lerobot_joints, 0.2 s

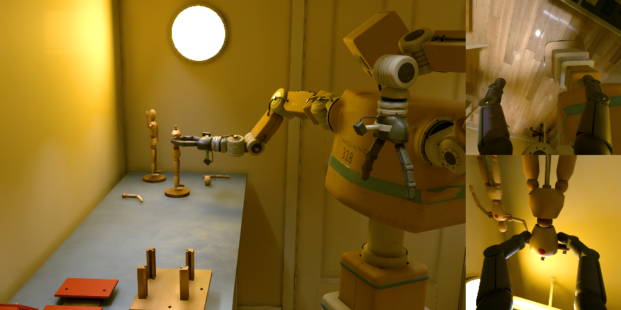R joints 52 93 -112 76 56 -28 15, 372 -813 221, 80 -60 4, 61 80 -1, 42, tips 0 -29 145, 0 30 146. L joints 164 42 -111 135 -74 57 -90, 228 264 336, 0 0 -100, 0 -100 0, 126, tips 0 75 146, 0 -74 147. Torso joints 463. Base. Camera 937 1134 660, -37 -90 -24, -93 38 1
{"right_j1.pos": 52.1, "right_j2.pos": 92.8, "right_j3.pos": -111.8, "right_j4.pos": 75.9, "right_j5.pos": 55.5, "right_j6.pos": -27.9, "right_j7.pos": 14.5, "right_grip.pos": 33, "right_thumb_x.pos": 0.0, "right_thumb_y.pos": -28.7, "right_thumb_z.pos": 145.4, "right_index_x.pos": 0.0, "right_index_y.pos": 29.8, "right_index_z.pos": 146.2, "left_j1.pos": 163.8, "left_j2.pos": 42.3, "left_j3.pos": -111.2, "left_j4.pos": 134.5, "left_j5.pos": -74.2, "left_j6.pos": 57.5, "left_j7.pos": -89.6, "left_grip.pos": 100, "left_thumb_x.pos": 0.0, "left_thumb_y.pos": 74.6, "left_thumb_z.pos": 146.0, "left_index_x.pos": 0.0, "left_index_y.pos": -74.0, "left_index_z.pos": 146.5, "t1.pos": 463.2, "forward.pos": 0.0, "left.pos": 0.0, "turn_left.pos": 0.0}

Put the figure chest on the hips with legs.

{"right_j1.pos": 52.1, "right_j2.pos": 92.8, "right_j3.pos": -111.8, "right_j4.pos": 75.9, "right_j5.pos": 55.5, "right_j6.pos": -27.9, "right_j7.pos": 14.5, "right_grip.pos": 46, "right_thumb_x.pos": 0.0, "right_thumb_y.pos": -40.7, "right_thumb_z.pos": 145.4, "right_index_x.pos": 0.0, "right_index_y.pos": 40.8, "right_index_z.pos": 146.2, "left_j1.pos": 163.9, "left_j2.pos": 42.3, "left_j3.pos": -111.2, "left_j4.pos": 134.5, "left_j5.pos": -74.2, "left_j6.pos": 57.5, "left_j7.pos": -89.6, "left_grip.pos": 100, "left_thumb_x.pos": 0.0, "left_thumb_y.pos": 74.6, "left_thumb_z.pos": 146.0, "left_index_x.pos": 0.0, "left_index_y.pos": -74.0, "left_index_z.pos": 146.5, "t1.pos": 463.2, "forward.pos": 0.0, "left.pos": 0.0, "turn_left.pos": 0.0}
